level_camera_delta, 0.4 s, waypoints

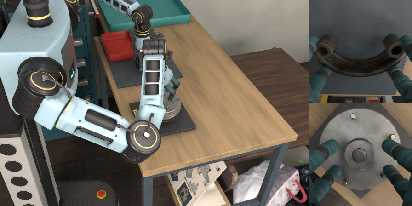R 43 753 957, 14 94 30, 89 1 -46, 50, tips 19 -33 131, 19 33 131, -19 38 131, -19 -34 131. L -36 830 1254, 0 100 0, 31 0 -95, 93, tips 21 53 131, 19 -56 131, -19 -44 132, -19 42 133. Base. Camera 887, 1 65 76, 100 -2 0

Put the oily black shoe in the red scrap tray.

R519450424501514481500t500500500i500501500m500495500r500500500 L479447531508500493485t498464497i500555492m500545489r500459491
